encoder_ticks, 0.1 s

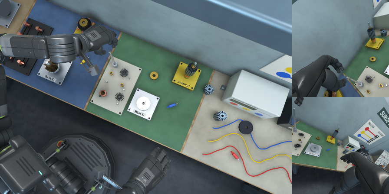R joints 154 56 -81 114 -80 102 -121, 451 -226 1024, 0 0 -100, 100 0 0, 96, tips 15 -12 123, 21 106 124, 4 106 125, -13 107 122, -28 104 102. L joints 143 35 -89 86 83 -86 52, 636 156 1005, 7 0 -100, -100 0 -7, 24, tips 15 -27 124, 24 -67 125, 6 -66 125, -9 -40 66, -22 -40 60. Torso joints 79. Camera 518 -158 1800, 11 11 -99, 71 -71 0
3804,2688,1126,3349,1136,3205,677,96,15,-12,123,21,106,124,4,106,125,-13,107,122,-28,104,102,3675,2445,1034,3028,2994,1074,2635,24,15,-27,124,24,-67,125,6,-66,125,-9,-40,66,-22,-40,60,79

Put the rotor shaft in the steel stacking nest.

3804,2688,1126,3349,1136,3205,677,96,15,-12,123,21,106,124,4,106,125,-13,107,122,-28,104,102,3672,2447,1033,3034,2992,1076,2640,25,15,-27,124,23,-67,125,6,-67,125,-9,-40,66,-21,-40,60,79
